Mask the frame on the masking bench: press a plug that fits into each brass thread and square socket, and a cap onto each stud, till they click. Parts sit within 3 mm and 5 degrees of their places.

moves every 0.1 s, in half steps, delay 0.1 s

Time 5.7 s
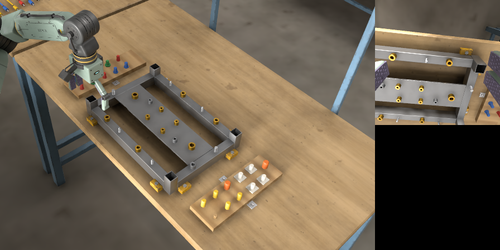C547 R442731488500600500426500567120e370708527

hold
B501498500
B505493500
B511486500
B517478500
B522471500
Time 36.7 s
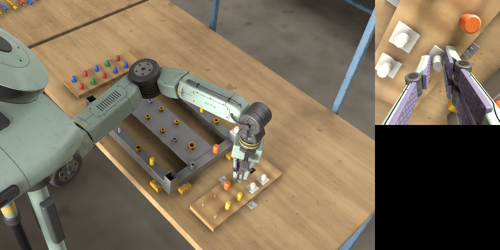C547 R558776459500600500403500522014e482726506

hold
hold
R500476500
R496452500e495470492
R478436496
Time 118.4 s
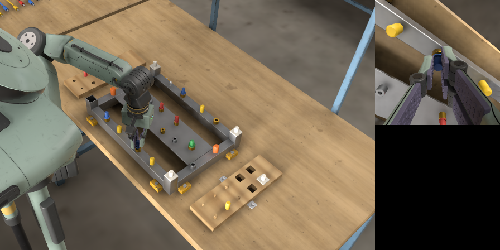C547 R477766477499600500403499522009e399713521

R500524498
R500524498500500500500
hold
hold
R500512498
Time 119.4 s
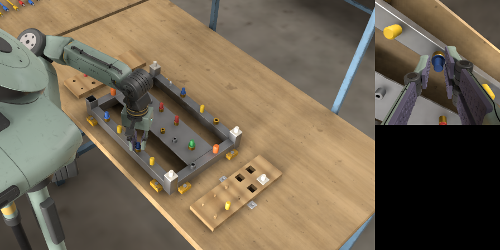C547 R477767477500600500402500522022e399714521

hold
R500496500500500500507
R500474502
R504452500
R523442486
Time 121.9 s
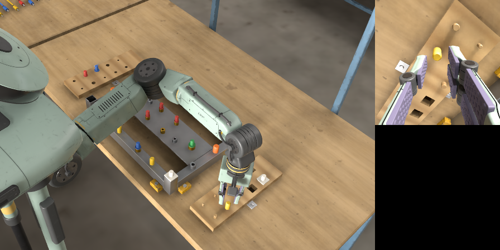C547 R547767430500600500403500522029e488718497

hold
R502520500
R502540500
R500544500e502514504
R500534500500500500472
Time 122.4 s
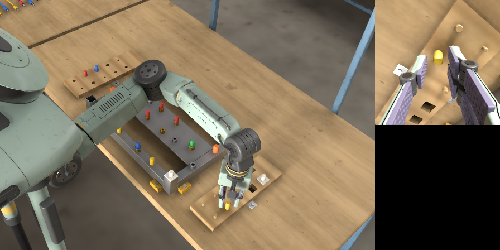C547 R547772430500600500402500522029e488720498

R500518500
R500510500
hold
hold
hold
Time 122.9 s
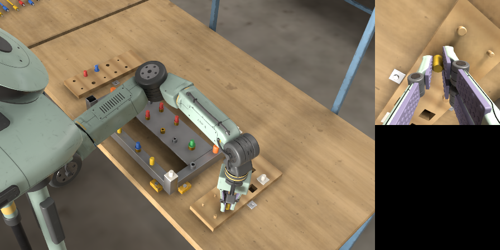C547 R547776430500600500402500522013e488722499

hold
hold
R500474500
R498450506
R490438529
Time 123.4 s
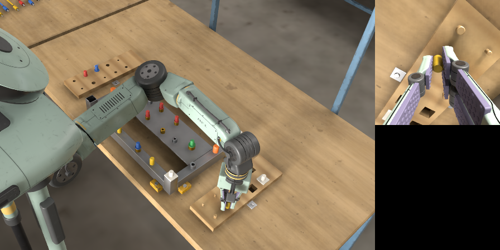C547 R547772430500600500403500522012e488721498

R480446556
R470462583e442484549
R462478601e428494560
R458490610e423504562
R460494609e422512558
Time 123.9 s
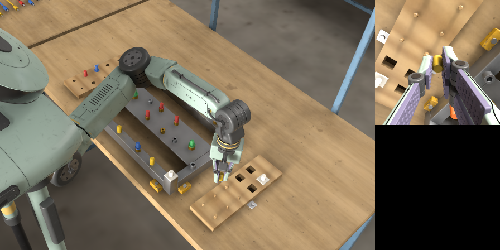C547 R540762449501600500403501522012e476717508

R459496612e420510552
R459496612e419512546
R460494609e423514540
R461494611e424514534
R460494609e426514530
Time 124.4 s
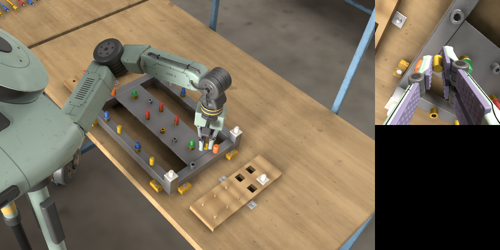C547 R529760478500600499403501522012e455720521

R460496609e423496520
R460494609e419482512
R458494610e428486508
R458494610e438502509
R460494609e446510508
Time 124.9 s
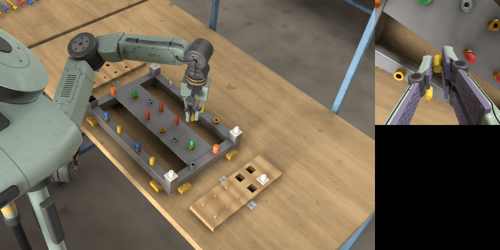C547 R519759506500600499403500522012e435720526

R459494612e452512508
R460494609e454494500
R459494612e457478493
R460494607e467484495
R462496603e476500500
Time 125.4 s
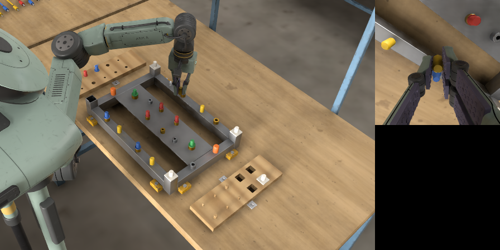C547 R508758535500600499403500522012e422720527

R464498599e484506501
R472504578
R478510558
R490508529
R497504510
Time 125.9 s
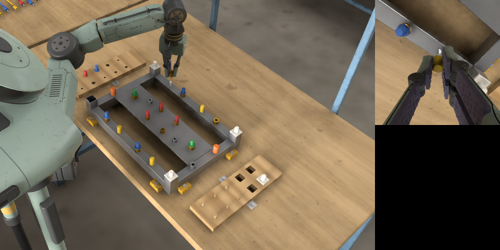C547 R501758555500600499402500522012e418721527

hold
hold
R502522500
R502542500
R500552500
R500544500e488516503
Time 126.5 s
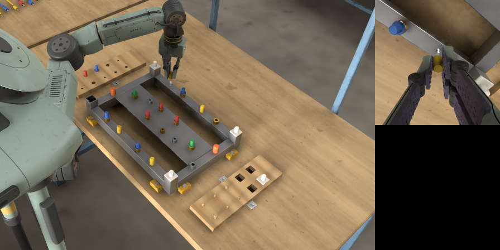C547 R501764556500600500403500522012e417725529

R500540500
R500536500
R500524500
hold
hold
